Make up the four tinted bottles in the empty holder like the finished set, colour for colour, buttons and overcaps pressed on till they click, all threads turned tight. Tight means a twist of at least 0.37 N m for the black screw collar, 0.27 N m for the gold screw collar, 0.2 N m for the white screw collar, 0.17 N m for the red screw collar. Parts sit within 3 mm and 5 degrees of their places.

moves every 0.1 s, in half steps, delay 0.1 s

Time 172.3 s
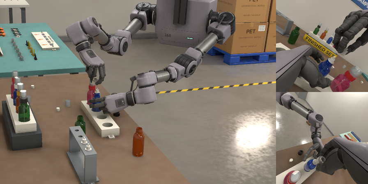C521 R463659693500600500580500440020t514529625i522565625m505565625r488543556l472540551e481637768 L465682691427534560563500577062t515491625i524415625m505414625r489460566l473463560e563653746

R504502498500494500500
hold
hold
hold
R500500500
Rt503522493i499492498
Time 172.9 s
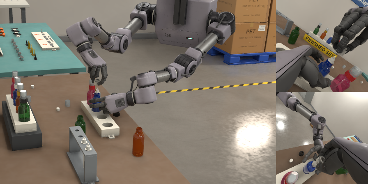C521 R464659692500600500583500445020t514529625i522565625m505565625r488543556l472540551e482636767 L465682691427534560563500577062t515491625i524415625m505414625r489460566l473463560e563653746

hold
hold
R500508500 Lt500498500i500503500m500503500
R500518500 Lt500495500
R501530501 Lt501478497i499511499m500511498r500500498l500500498
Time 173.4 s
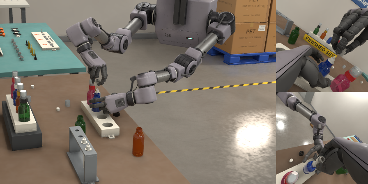C521 R464661692500600500583500445020t515529625i522565625m505565625r488543556l472540551e482636768 L465682691427534560563500577059t515491625i524416625m505416625r489460566l473463560e563653746

R501536501 Lt500500499i500501500m500501500r500500501l500499500
R500534500 Lt500505500i500498500r500500501l500500501
R500528500 Lt499511501m500495501r500500501l500500501
R500520500
R500514500 Li500499500
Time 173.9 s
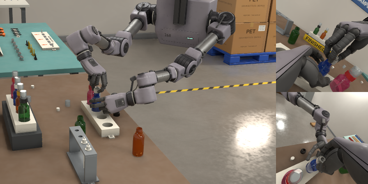C521 R464669692500600500583500445020t515529625i522565625m505564625r488543556l472540551e482640769 L465682691427534560563500577056t515488624i524418625m505418625r489460566l473462560e563653746

R500510500
hold
hold
Lt500498500i500502500m500502500
Rt500522493 Lt500495500i500505500m500505500
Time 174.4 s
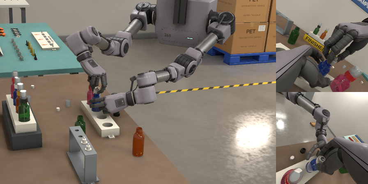C521 R464669692500600500583500445020t516529625i522565625m505564624r488543556l472540551e482640769 L465682691427534560563500577057t515489625i524417625m505417625r489460566l473462560e563653746

R501504501500500500500 Lt500495500
Lt500495500i500505500m500505500
Lt500496500i500505500m500505500
Lt500496500i500505500m500505500
Lt500496500i500505500m500505500
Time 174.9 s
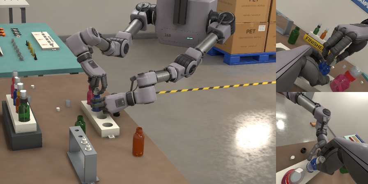C521 R464670692500600500583500445020t515529625i522565625m505565625r488543556l472540551e482641769 L465682691427534560563500577043t515483625i523425625m505425625r489460566l473462560e563653746

Lt500496500i500505500m500505500
Lt500496500i500499500m500500501
Lt501491498i500505499m500504499
Lt503470490i499516496m500514494r500500497l500500498
Lt505453479i498526492m500524489
Lt506449474i498529490m500527488r500500497l500500497
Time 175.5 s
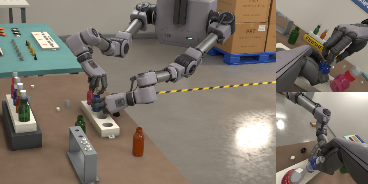C521 R464670692500600500583500445020t515529625i522565625m505565625r488543556l472540551e482641769 L465682691427534560563500577035t515478624i523428625m505428625r489460565l473462559e563653746

Lt507449473i498530489m500528487r500500497
Lr500500497l500500498
Lr500500497l500500498
Lr500500497l500500498
R500500500500506500500t502527490i499488497m500485494
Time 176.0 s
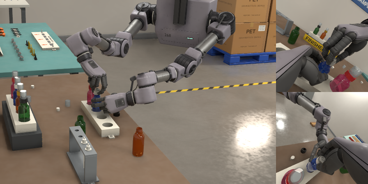C521 R464670692500600500583500445020t515529625i522565625m505565625r488543556l472540551e482641769 L465682691427534560563500577032t514476624i523429625m505430625r489460560l473462555e563653746

R500500500500540500500t505542479i498480493m500477489r500499501l500500501 Lr500499498l500499498
R501498501500576500500t508551469i498475489m500472484r500500501
R503500500500594500500i498475489
R501500499500604500500i498474489m500471484l500500499 Lr500499499l500499498
R501500499500606500500t510550469i498475489r500500499
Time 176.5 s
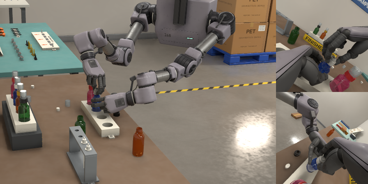C521 R465670692500600500548500412019t512531624i522564625m505565625r488543557l472540552e489655774 L465682691427534560564500577032t514476624i523429625m505429625r488459558l473461553e563653746

R500500497501606501500m500471483
R500500497501608501500 Lt508450473r500499499l500499499
R500500497501608501500
R500500497501608501500
R500500497501606501500
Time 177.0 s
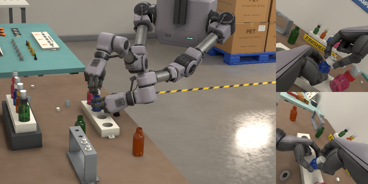C521 R465670692501600499450500413019t512531624i522564625m505565625r488543556l472540551e509662774 L465682691428534560564499577032t515476624i523429625m505429625r488457556l472460551e563653746

R500500497501606501500t512550469
R497500497501606501500t511547474i498477490m500473485
R497500497501602501500t505523492i499489497m500487495
R497500497501592501500t499500500i500499500m500500501
R497498500500578500500t499500500i500501500m500501500
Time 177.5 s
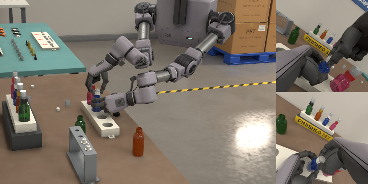C521 R465671691500600500400500504020t513530624i522565625m505565625r488543556l472540551e512644763 L465682691427534560563500577032t515476624i523429625m505429625r488457556l472460551e563653746

R497498503500544500500t499500500
Rt500501499i500501499m500501499
Rt500500499i500502500m500502500
Rt501496499i501506500m500505500r500499502l500499501
Rt503492499i501509500m500507500r500499505l500499504
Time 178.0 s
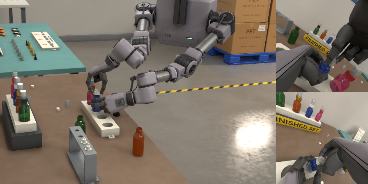C521 R464670691500600500405500531025t511527624i522567625m505568625r488543556l472540551e510636761 L465682691427534560563500577032t515476624i523429625m505429625r488457556l472460551e563653746

R501502499500490500500i501506500m500505500r500497506l501498505
R501502499500456500500t502497500m500502500r500498506l501498506
R501502501500426500500i500499501m500499500r500499505l500499504
R502502504500408500500t501502501i500498501r500500504l500500503
R500500503500398500500i500498500
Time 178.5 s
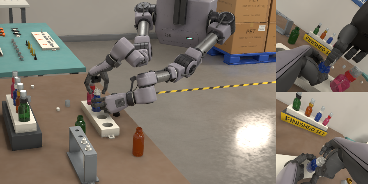C521 R465670691500600500400500501039t514520624i523574625m505574625r489540564l473537558e513647765 L465682691427534560563500577032t515476624i523429625m505429625r488457556l472460551e563653746

R500500503500394500500l500500501
R500500503500392500500
R499498501499392501500
R497498500499392501500
R499498501500390500500
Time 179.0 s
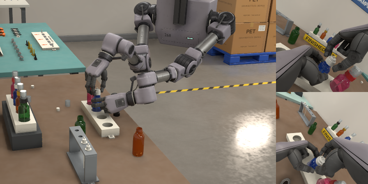C521 R465671692500600500444500417036t515522624i523572625m505573625r489540566l473538559e511662773 L466682691427534560563500577032t515476624i523429625m505429625r488457556l472460551e563653746

R499500501501390499500
R499498499501392499500
R499498499501390499500t500501500m500499500
R499498501501394499500t500504500i500496500m500496500
R499500501501398499500t500505500m500495500
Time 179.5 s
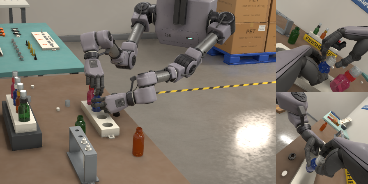C521 R465670691499600500542501409036t515522624i523572625m505572625r489540566l473538559e490656774 L465682691427534560563500577032t515476624i523429625m505429625r488457556l472460551e563654746

R499498501500422497500t500505500i500496500m500495500
R499496501500466497500t500505500i500495500m500495500
Rt500505500m500495500
Rt500500499i500495500m500495500
R500502500500522500500t501510497i500496499m500496498
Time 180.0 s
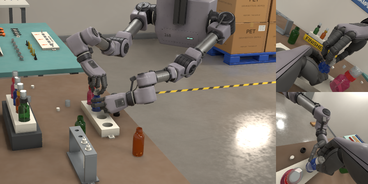C521 R464670692500600500583500445024t515527625i522566625m505565625r489540566l473538559e483640769 L465682691427534560563500577032t514476624i523429625m505429625r488457556l472460551e563653746

R499502499500562500500t503532488i499486495m500487494r500500498l500500498
R500502500500590500500t507548474i498477490m500479488r500500497
R501502501500604500500t508550469i498473488m500476486r500500497l500500497
R501502499500606500500t508550469i498472488m500474486r500500497
R499502499500608500500t509549470r500500497l500500498
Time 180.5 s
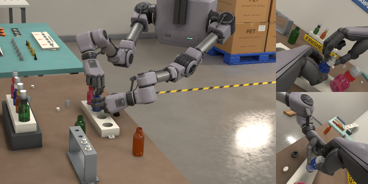C521 R464670692500600500537500407019t514531624i522565625m505564625r489540563l473538557e491657774 L465682691427534560563500577032t515476624i523429625m505429625r488457556l472460551e563653746

R499502499500610500500r500500497l500500498
R500502500501608501500r500500497l500500498
R499502499503608503500
R499502499503610503500r500501498l500501498
R499502499501610501500
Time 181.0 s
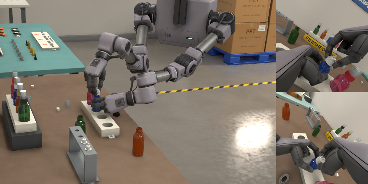C521 R464670692501600500441500419019t513530624i522565625m505564625r489540559l473538554e511662773 L465682691428534560564499577032t515476624i523429625m505429625r488457556l472460551e563653746

R500502500501606501500
R500502500501606501500t506533485i499483494m500483492
R499502499501600501500t501506498i500497499m500497499l500500501
R499502499501590501500t500499500i500501500m500501500
R499500501501558501500
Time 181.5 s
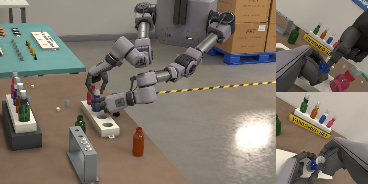C521 R464671691501600499400501505020t513529624i522565625m505564625r488541558l473539553e513647765 L465682691427534560564500577032t515476624i523429625m505429625r488457556l472460551e563653746

R500500503501522501500t500501500i500501500m500501500
R500502503500504500500t501501500i500501500m500501500
Rt501498499i500504500m500504500
Rt502493500i501508500m500507500r500499504l500499502
Rt502492500r500499506l500499504
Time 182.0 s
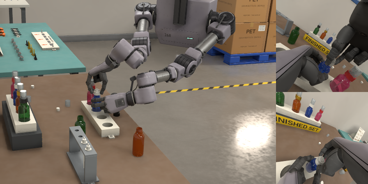C521 R464671692500600500405500531026t513526624i522568625m505567625r488541558l473539553e510637761 L465682691427534560563500577032t515476624i523429625m505429625r488457556l472460551e563653746

Rt502495500i500503500m500503500r500499506l500499505
Rt501500500i500499500r500500504
R501498499500496500500r500500503l500500502
R501500499500466500500
R501500499500430500500
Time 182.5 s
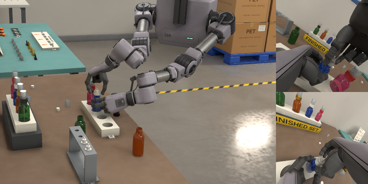C521 R464671692500600500405500530037t515520624i523573625m505573625r489540565l473537559e511638761 L465682691427534560563500577032t515476624i523429625m505429625r488457556l472460551e563653746

R501502501500410500500
R500500503500398500500
R499500501500394500500
R499500501499392501500
R500500500499392501500
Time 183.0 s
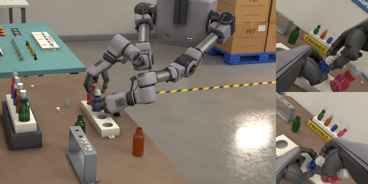C521 R464671692501600500414501449037t515521624i523573625m505573625r489540566l473538559e514658771 L466682691427534560563500577032t515476624i523429625m505429625r488457556l472460551e563653746

R500500500501392501500
R499498499500392500500
R500498500501392499500
R499498501501392499500
R499500501501392499500
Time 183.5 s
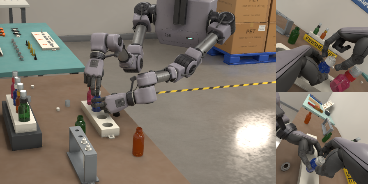C521 R465671692499600500499500400037t515521624i523573625m505573625r489540566l473538559e499662775 L465682691427534560563500577032t515476624i523429625m505429625r488457556l472460551e563654746

R499500501500392497500t500502500i500497500m500496500
R499498501500394497500t500504500i500496500m500495500
R499498501501416499500i500496500m500495500
R500498503501456499500t500504500i500496500m500495500
Rt500503500i500496500m500495500
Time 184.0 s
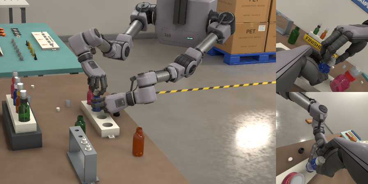C521 R464671692499600500580501441029t515524624i522569625m505568625r489540566l473538559e483643769 L465682691427534560563500577032t515476624i523429625m505429625r488457556l472460551e563654746

R501502501t500503500i500496500m500495500
R499500499500520500500t500503500i500496500m500501500
R499500499500558500500t500499500i500498500
R501502501500588500500t501517495i499492497m500490496r500500499l500500499
R501502501500602500500t504535486i499483494m500481492r500500497l500500498
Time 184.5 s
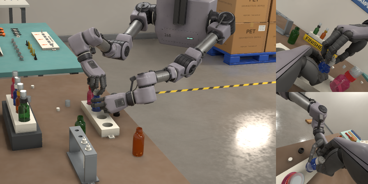C521 R464670691500600500571500430025t515526624i522565626m505566626r489540566l473538559e484647771 L465682691427534560563500577032t515476624i523429625m505429625r488457556l472460551e563653746

R500502497500608500500t507549472i498474488m500474486l500500497
R499500499500606500500t508549471m500475486r500500497
R500500500500606500500t508549471i498473488m500474486r500500497l500500498
R500500500501608501500l500500498
R499500499501610501500m500473485r500500497l500500498
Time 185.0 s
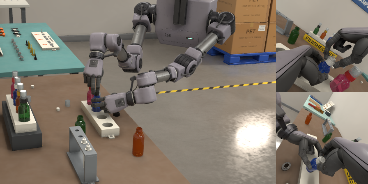C521 R464671692501600500480500402019t514530623i522564625m505564625r489540562l473538556e503663775 L465682691428534560564500577032t515476624i523429625m505429625r488457556l472460551e563653746

R499502499501610501500l500501498
R500502500501608501500r500501497l500501498
R500500500501606501500
R500500500501606501500t506534484i498482493m500481491
R499500499501600501500t501509498i500495499m500495499r500499501l500500501
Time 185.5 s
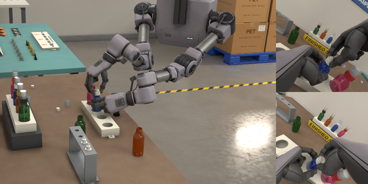C521 R464671692501600500406501467019t514530623i522564625m505564625r488541558l473539553e515656769 L465682691428534560564500577032t515476624i523429625m505429625r488457556l472460551e563653746

R499500499501590501500t500499500i500501500m500501500
R499500501500558503500
R500500503500526500500t500500499i500501500r500500501
Rm500501500
Rt500498500i500503500m500504500
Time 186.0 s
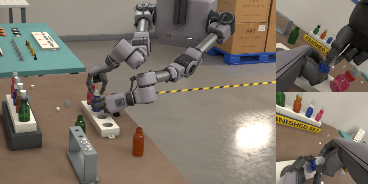C521 R464671692500600500405500531024t513526624i522566625m505565625r489540559l473539554e510637761 L465682691427534560564500577032t515476624i523429625m505429625r488457556l472460551e563653746

Rt501494500i501508500m500507500r500500503l500499502
R500502500500496500500t502493501i501509500r500500505l500499504
R501502499500468500500t501496501i500505500r500500505l500499504
R501500499500432500500t501500501i500499500l500500503
R501502501500410500500r500500502l500500502
